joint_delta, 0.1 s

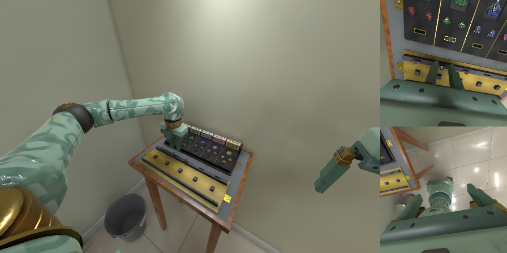R joints 126 39 -89 113 -106 121 -145, 417 -145 215, 0 0 -100, 0 -100 0, 110. L joints 97 61 -87 103 123 -109 76, 500 335 38, 1 0 -100, -1 -100 0, 26. Torso joints 263. Base. Head 32 34. Camera 173 48 434, 70 45 -55, 54 -84 0

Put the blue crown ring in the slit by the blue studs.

L494520498533496506510500 B500500500
